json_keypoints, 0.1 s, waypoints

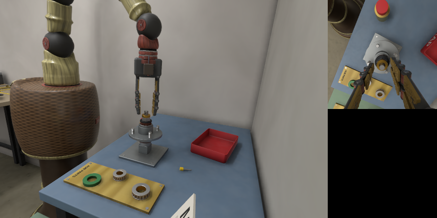R 479 -290 186, 0 0 -100, 99 13 0, 43. Base. Camera 522 -939 378, 3 96 -28, 100 -2 6
{"arm": {"points": [479.2, -290.4, 306.5, 448.0, -294.0, 186.5, 510.4, -285.9, 186.5]}, "base": [0.0, 0.0, 0.000]}

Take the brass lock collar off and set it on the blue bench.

{"arm": {"points": [480.3, -291.8, 297.8, 469.0, -292.9, 177.8, 491.7, -289.6, 177.9]}, "base": [0.3, 0.6, 0.000]}
